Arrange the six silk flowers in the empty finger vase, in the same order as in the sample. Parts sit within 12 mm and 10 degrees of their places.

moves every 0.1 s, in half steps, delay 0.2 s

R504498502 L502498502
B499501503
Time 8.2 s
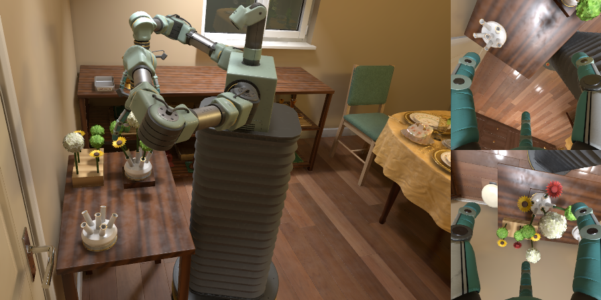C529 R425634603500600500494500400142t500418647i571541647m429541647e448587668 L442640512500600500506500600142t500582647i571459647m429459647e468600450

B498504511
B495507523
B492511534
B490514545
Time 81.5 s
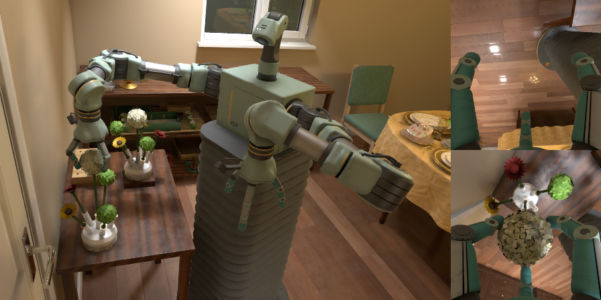C529 R411656486500600499590500543071t500455646i537521646m463521646e411601558 L526640432500600500432500574142t500582647i571459647m429459647e589600408

R502550504
R502546504
R500536504
R502524504
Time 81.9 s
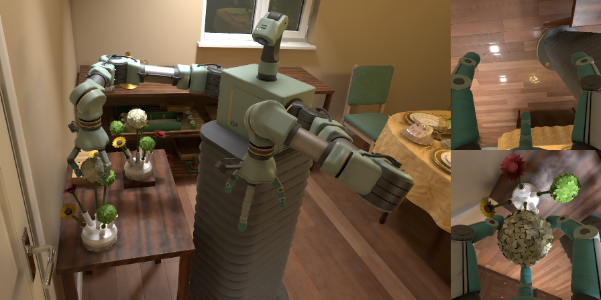C529 R411663486500600499590500543071t500455646i537521646m463521646e410605558 L526640432500600500432500574142t500582647i571459647m429459647e589600408

hold
R502504502
hold
hold
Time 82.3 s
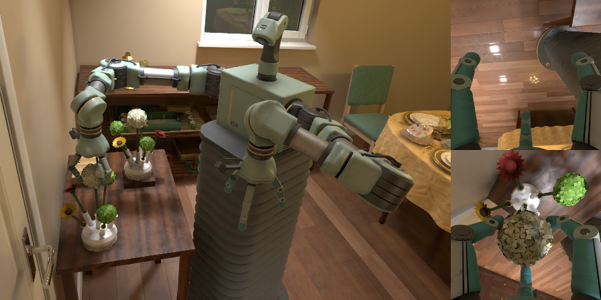C529 R411668486500600499590500543071t500455646i537521646m463521646e410608558 L526640432500600500432500574142t500582647i571459647m429459647e589600408

R502496502t500503500i496497500m504497500
R500494502t500501500i499499500m501499500
R500492502t500499500i501500500m499500500
R500490502t500498500i502501500m498501500
R502490502t500497500i503502500m497502500
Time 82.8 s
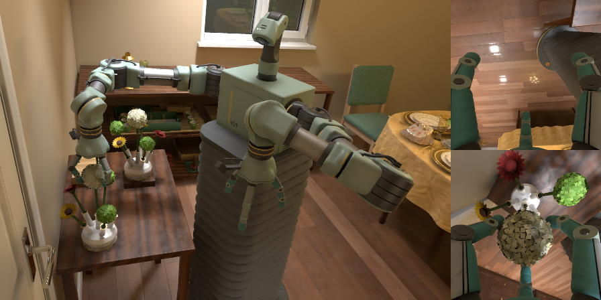C529 R411668486500600499590500543072t500454646i537521647m462521647e410608558 L526640432500600500432500574142t500582647i571459647m429459647e589600408

R502486504t500496500i504502500m496502500
R502474504t500490500i510506500m490506500
R502460504t500492500i509506500
R499450510500498500500
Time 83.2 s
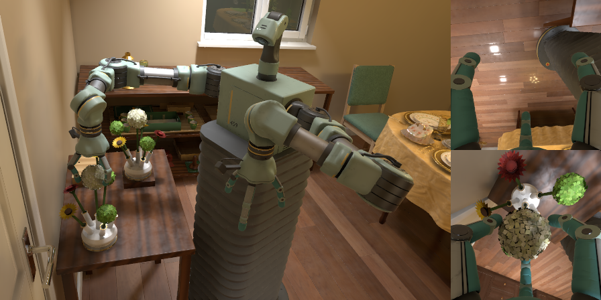C529 R411666486500600499590500543083t500449647i542524647m457524647e410607558 L526640432500600500432500574142t500582647i571459647m429459647e589600408

R498446520500494500500t500498500
R493444542502490500500
R484442567500484500500i501500500
R474442592500478500500
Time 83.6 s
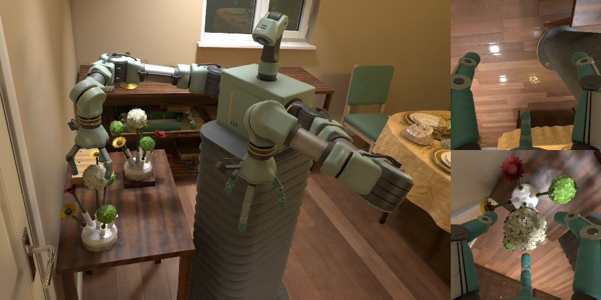C529 R411660488500600499590500545097t500443647i548528647m451528647e410603559 L526640432500600500432500574142t500582647i571459647m429459647e589600408

R467446614500472500500
R460454625500466500500
R453462631500462500500
R447474632500460500500
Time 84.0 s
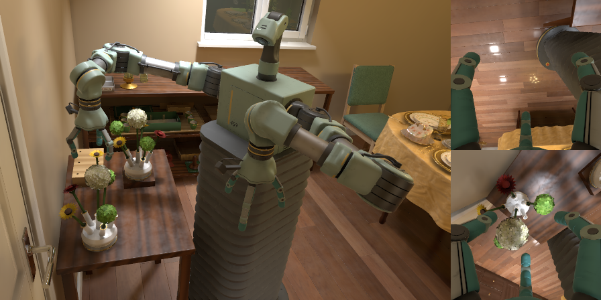C529 R407651501500600499584500555097t500443647i549528647m451528647e409598570 L526640432500600500432500574142t500582647i571459647m429459647e589600408

R445486632502458500500
R443498632502456500500
R441510630502454500500
R443522628500454500500
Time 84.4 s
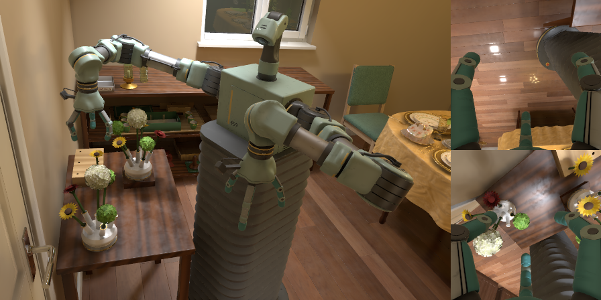C529 R398647522500600499570500572097t500443647i549528647m451528647e411595589 L526640432500600500432500574142t500582647i571459647m429459647e589600408

R445536626500454500500
R452552622500456500500
R460568617502456500500
R471586608502458500500
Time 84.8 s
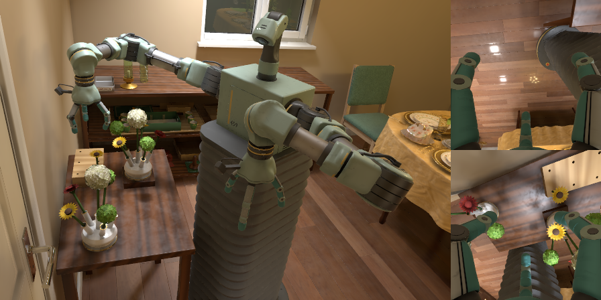C529 R388652544500600499548500588097t500443647i549528647m451528647e415599610 L526640432500600500432500574142t500582647i571459647m429459647e589600408

R480598597502458502500
R489610583500460502500
R496616572500462502500
R503616556500468500500
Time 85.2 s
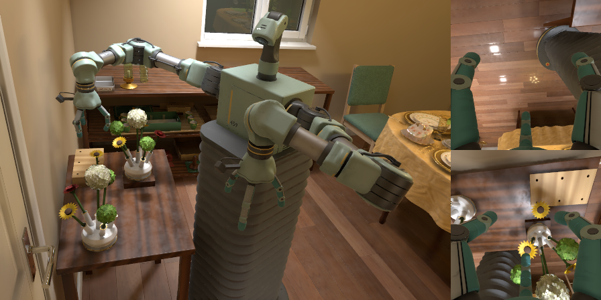C529 R384665558500600500529500596097t500443647i549528647m451528647e418604619 L526640432500600500432500574142t500582647i571459647m429459647e589600408

R505608543500474500500
R506588527500480500500
R505568514500486502500
R505542506
